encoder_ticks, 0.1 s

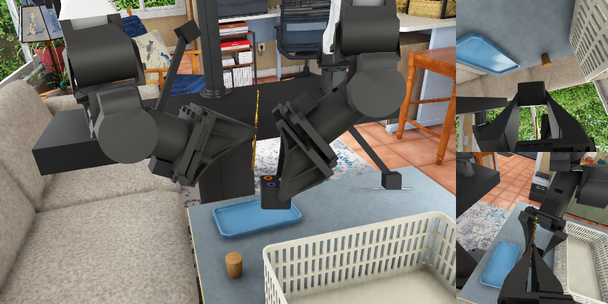R joints 13 40 81 49 32 94, 464 -32 962, -11 85 -52, 97 20 11, 3. L joints 22 44 77 41 39 -76, 481 15 867, -12 -79 -60, 97 -23 12, 44. Camera 907 -135 1163, -88 14 -46, 20 98 -8
2200,2506,2968,2610,2408,3112,3,2301,2546,2930,2517,2495,1181,44

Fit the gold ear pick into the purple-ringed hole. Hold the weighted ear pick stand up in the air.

2200,2511,2964,2604,2405,3118,0,2301,2546,2929,2517,2495,1181,34
